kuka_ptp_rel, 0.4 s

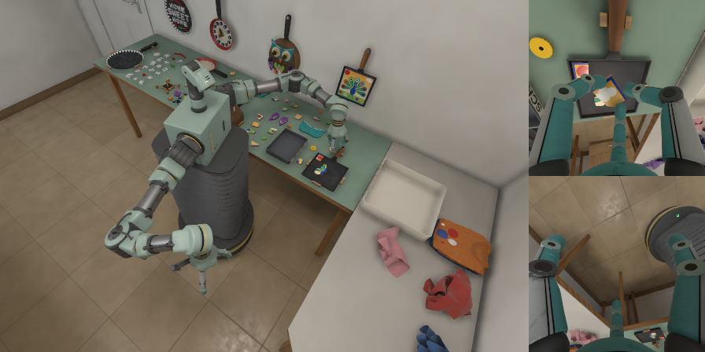R joints 142 92 -117 107 -147 152 25, 312 -539 204, 0 0 -100, -31 95 0, 142, tips 0 -82 147, 71 41 147, -71 41 147. L joints 98 40 -98 72 -112 91 24, 638 284 124, 19 -10 -98, 93 33 15, 35, tips 0 19 143, 27 -10 146, -27 -9 146. Torso joints 320. Base. Camera 551 -760 1128, -16 58 -80, 94 33 5

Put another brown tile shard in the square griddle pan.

R: PTP_REL {A1 0.04, A2 0.04, A3 0.12, A4 0.22, A5 -0.18, A6 0.30, A7 -0.05}
L: PTP_REL {A1 -5.71, A2 -14.60, A3 -0.19, A4 -25.50, A5 3.35, A6 -5.82, A7 -29.95}
L: GRIP(20.3)
